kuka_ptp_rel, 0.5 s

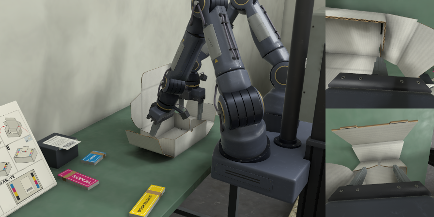R joints -9 40 -1 110 -33 38 -53, 429 -144 862, 0 0 -100, -100 1 0, 78. L joints -47 49 -36 121 -18 2 39, 451 94 858, 39 0 -92, 1 100 0, 0. Torso joints 524. Base. Camera -388 1267 1483, 53 -78 -34, -82 -57 1

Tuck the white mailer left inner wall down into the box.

R: PTP_REL {A1 -0.51, A2 0.43, A3 0.13, A4 -0.37, A5 0.25, A6 0.32, A7 0.57}
R: GRIP(70.1)
L: PTP_REL {A1 11.73, A2 -18.18, A3 4.42, A4 -0.21, A5 -3.75, A6 15.37, A7 -12.46}
L: GRIP(40.0)
